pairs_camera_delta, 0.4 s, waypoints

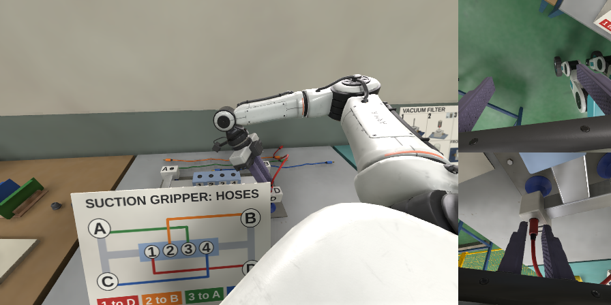R 131 106 512, 55 78 31, 43 -58 70, 23. L -463 195 -34, 0 80 61, 75 -40 52, 128. Base. Head -41 37. Camera 524, 0 -80 -61

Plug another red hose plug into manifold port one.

R: position x=-42 y=-94 z=-17 rotation rx=+7.4 ry=+5.3 rz=+8.0 | L: position x=+0 y=+0 z=+0 | base forward=+0 left=+0 turn_left=+0.0
